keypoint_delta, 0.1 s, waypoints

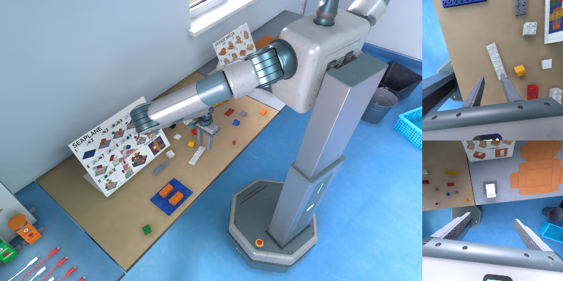R 510 619 1473, 0 100 0, 81 0 59, 128. L -29 1102 970, 0 100 0, -77 0 63, 47. Base. Camera 1168, 0 74 67, 100 0 0

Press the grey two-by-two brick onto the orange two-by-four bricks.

R500500500499499500499500500 L551500570502501498502500498 B500500500
